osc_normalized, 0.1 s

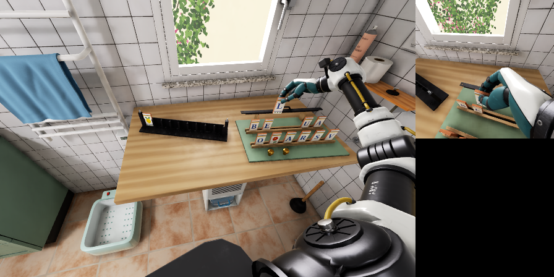R 482 -617 193, 24 56 -79, 92 -38 0, 2, tips 15 37 124, 23 54 125, 5 54 125, -10 40 59, -21 40 53. Base. Camera 88 -45 570, 62 -33 -72, -45 -89 2

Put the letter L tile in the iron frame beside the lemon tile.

[0.063, 0.131, 0.002, 0.003, 0.000, -0.014, 1.00, 0.000, 0.000, 0.000, 0.000, 0.000, 0.000, 0.000, 0.000, 0.000, 0.001, 0.005, -0.008, 0.000, 0.000, 0.000, 0.000, 0.000, 0.000]
